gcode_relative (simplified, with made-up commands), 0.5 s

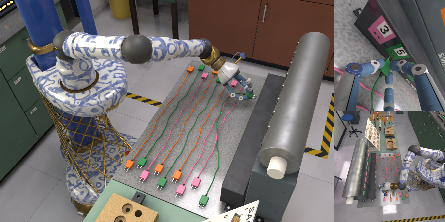R 560 464 854, 79 26 -56, 52 -76 38, 17, tips 0 -19 146, 8 5 142, -18 10 147. Base. Camera 1103 -331 1754, -55 40 -73, 64 77 -6

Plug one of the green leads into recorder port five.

G91 G1 X12.2 Y7.0 Z-0.2 A-1.4 B0.0 C0.0 S1.7
M100 (middle) 1.3 0.7 -1.0
